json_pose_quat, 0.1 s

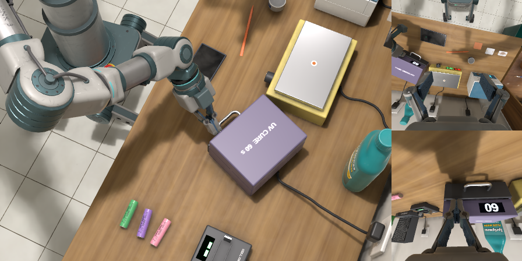R 533 -316 84, 49 -30 -82, 51 86 -1, 0. L 500 -18 320, 0 0 -100, 0 100 0, 96. Camera 651 -745 1314, -12 31 -94, 95 30 -2
{"right": {"position": [0.533, -0.316, 0.084], "rotation": [0.290, 0.251, 0.919, -0.085], "gripper": 0.000}, "left": {"position": [0.500, -0.018, 0.320], "rotation": [0.001, 0.001, -1.000, -0.001], "gripper": 0.096}}

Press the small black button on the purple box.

{"right": {"position": [0.534, -0.317, 0.084]}, "left": {"rotation": [0.000, 0.001, -1.000, 0.000]}}
